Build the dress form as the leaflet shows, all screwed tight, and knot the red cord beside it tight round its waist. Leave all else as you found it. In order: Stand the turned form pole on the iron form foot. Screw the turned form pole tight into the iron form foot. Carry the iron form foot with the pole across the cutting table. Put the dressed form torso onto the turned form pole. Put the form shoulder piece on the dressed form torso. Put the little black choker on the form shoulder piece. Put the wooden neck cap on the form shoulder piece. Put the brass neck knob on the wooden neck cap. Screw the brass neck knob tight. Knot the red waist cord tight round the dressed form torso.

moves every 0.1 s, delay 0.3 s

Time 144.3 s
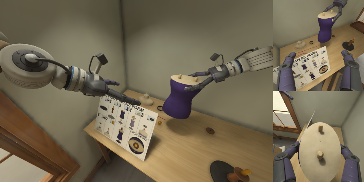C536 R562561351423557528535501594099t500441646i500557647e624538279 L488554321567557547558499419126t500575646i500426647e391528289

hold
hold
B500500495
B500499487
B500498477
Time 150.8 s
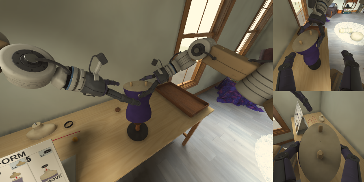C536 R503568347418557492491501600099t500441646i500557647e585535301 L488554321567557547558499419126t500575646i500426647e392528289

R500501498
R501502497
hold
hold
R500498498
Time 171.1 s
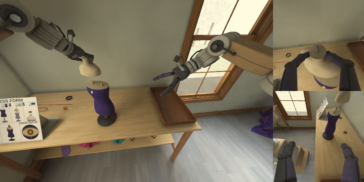C536 R527565349418556492492502600126t500425646i500574647e592529297 L427543383499557582600500501039t500526645i500471646e392518288

B496468515
B497473513
B498480510
B498488506
B499495502
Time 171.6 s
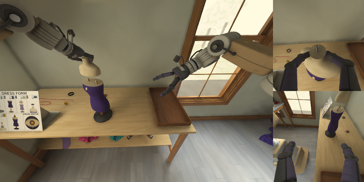C536 R527565349418556492492502600126t500425646i500574647e593529297 L427543383499557582600500501039t500526645i500471646e393518288

hold
hold
hold
hold
hold
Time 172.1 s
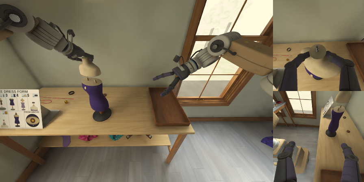C536 R527565349418556492492502600126t500425646i500574647e595529297 L427543383499557582600500501039t500526645i500471646e394518287

hold
hold
L497501500500499500500
L495504501500497500500
L492508503500496500500
L491512503500496500500
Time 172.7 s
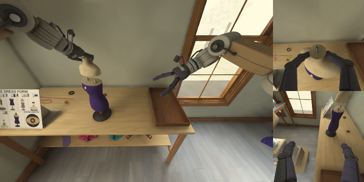C536 R527565349418556492492502600126t500425646i500574647e595529297 L427543383499557582600500501039t500526645i500471646e394518287

L493513502501497500500
L497512500501498500500
L500510498
L501506498
L501502498
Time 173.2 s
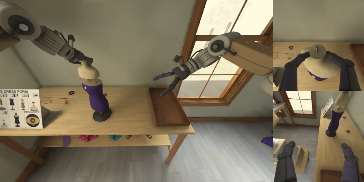C536 R527565349418556492492502600126t500425646i500574647e595529297 L423549385494557582600500507039t500526645i500471646e394521288

L500499498
hold
hold
hold
L502500498500499500500
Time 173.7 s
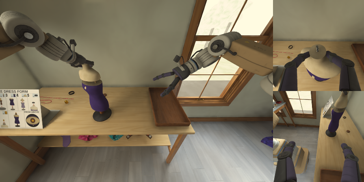C536 R527565349418556492492502600126t500425646i500574647e595529297 L423553385494557582600500508039t500526645i500471646e393523288

L503503498
L502504498500499500500
L501503498
L501504498
L500504498
L500504498
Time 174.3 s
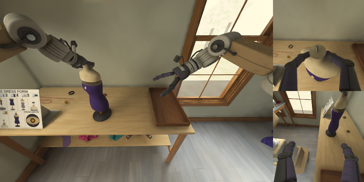C536 R527565349418556492492502600126t500425646i500574647e595529297 L423554385493557582600500509039t500526645i500471646e393524288

L500504498
L500503498
L501503498
L501504498
L500504498
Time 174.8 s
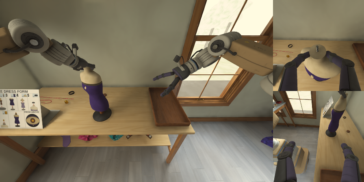C536 R527565349418556492492502600126t500425646i500574647e595529297 L423558385492557582600500509039t500526645i500471646e393525289

L500504498
L501504498
L501503498
L500502499499500500500
L500499499500500500500
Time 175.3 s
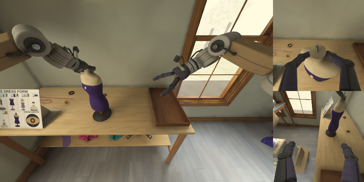C536 R527565349418556492492502600126t500425646i500574647e595529297 L423561385492557582600500509039t500526645i500471646e392527289

L500499499500500500500
hold
hold
hold
hold
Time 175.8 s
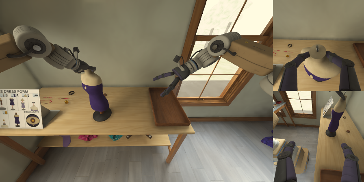C536 R527565350418556492492502600126t500425646i500574647e595529297 L423561386492557582600500509039t500526645i500471646e392527289

L500499498499500500500t500472489i500545477
Lt500487496i500522493
L501499499t500501500i500500501
Lt500503500i500498500
Lt500504500i500496500
Lt500513500i500488499
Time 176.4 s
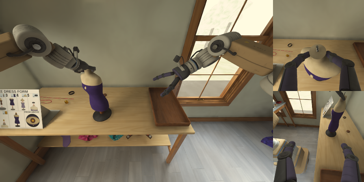C536 R527565349418556492492502600126t500425646i500574647e595529297 L423561385492558581600500509040t500527645i500471646e392527289

Lt500514500i500486499
Lt500510500i500491500
L500498498i500497500
hold
hold
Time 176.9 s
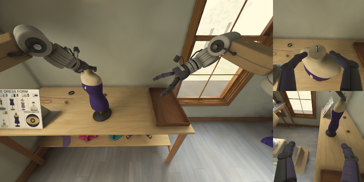C536 R527565349418556492492502600126t500425646i500574647e595529297 L423561386492558581600500509066t500541646i500459646e392527289

hold
L500499498
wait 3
L500494495t500510500i500490500
L500489491
L501482485501500500500
L502477479t500503500e497486492
L498475476501500500500i500499500e494480487
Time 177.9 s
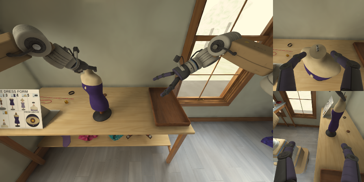C536 R527565349418556492492502600126t500425646i500574647e595529297 L423560385492558581600500509071t500544646i500456646e392526289

L493480477501501500500e489482483
L482492479e481494482
L473506482500501500500
L465520485500500500500
L461529488499498500500
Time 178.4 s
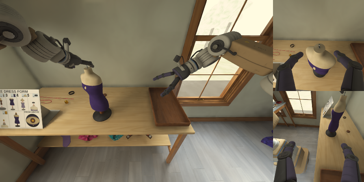C536 R527565349418556492492502600126t500425646i500574647e595529297 L422550375493556583600500508088t500552646i500448646e387518282

L459533489499495501500
L461534490499493501500
L462535491499492500500
L463536491499490499500
L462536490499489500500
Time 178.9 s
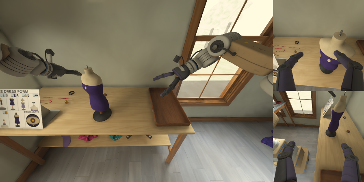C536 R527565350418556492492502600126t500425646i500574647e595529297 L403562367490556582599500511088t500552646i500448646e373528272

L463535490499489500500
L466533490500489500500
L470529491500489500500
L479521493500492500500
L488512495500495500500
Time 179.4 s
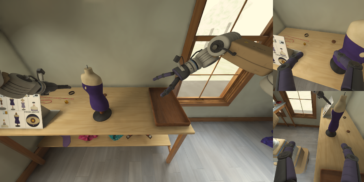C536 R527565350418556492492502600126t500425646i500574647e595529297 L382582363476558578596500529088t500552646i500448646e366538264

L495504497
hold
hold
hold
hold
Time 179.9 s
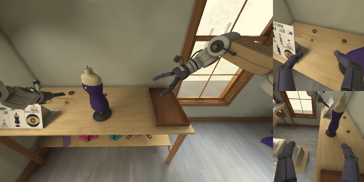C536 R527565350418556492492502600126t500425646i500574647e595529297 L371593360466558574591500542088t500552646i500448646e364543261

L502498499
hold
L502498499
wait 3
B500504497
B500510493
B500517488
B500524483
B500531478
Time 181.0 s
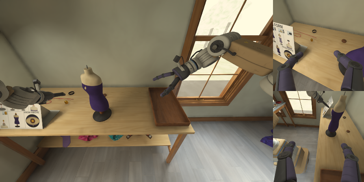C536 R527565350418556492492502600126t500425646i500574647e594529298 L371593360466558574591500541088t500552646i500448646e364543261

B500537474
B501543470
B501549466
B501554462
B501558458
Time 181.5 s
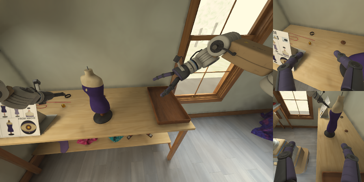C536 R527565350418556492492502600126t500425646i500574647e596529299 L371593360466558574591500541088t500552646i500448646e366543260

B501561456
B502566454
B502567453
B502570450
B502569451
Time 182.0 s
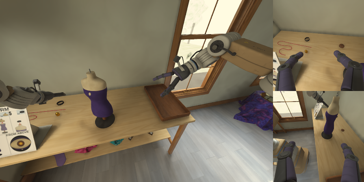C536 R527565350418556492492502600126t500425646i500574647e597529299 L371593360466558574591500541088t500552646i500448646e367543260

B502570451
B502570450
B502568451
B502566453
R503499498 B502566454
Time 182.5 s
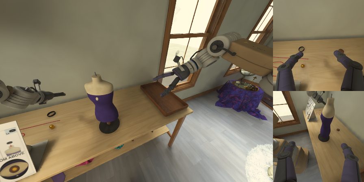C536 R527565350418556492492502600126t500425646i500574647e597529300 L371593360466558574591500541088t500552646i500448646e367543259

B502561457
B501556460
L503497499 B501552463
B501547467
B501541471
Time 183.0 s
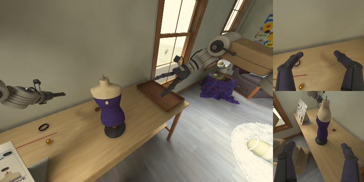C536 R527565350418557492492502600126t500425646i500574647e597529299 L371593360466559574591500541088t500552646i500448646e368543260

B500536475
B500529480
B500523483
B500516489
B500508494
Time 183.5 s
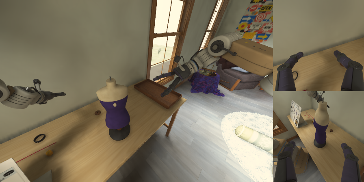C536 R527565350418557492492502600126t500425646i500574647e597529298 L372593360466559574591500541088t500552646i500448646e366543261

hold
hold
hold
hold
hold
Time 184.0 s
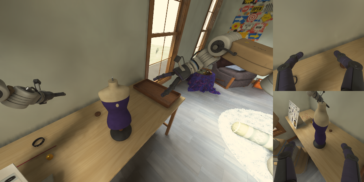C536 R527565350418556492492502600126t500425646i500574647e595529297 L372593360466558574591500541088t500552646i500448646e365543262

hold
hold
L499503496500497499500
L496510492499493498500
L491521486499487497500
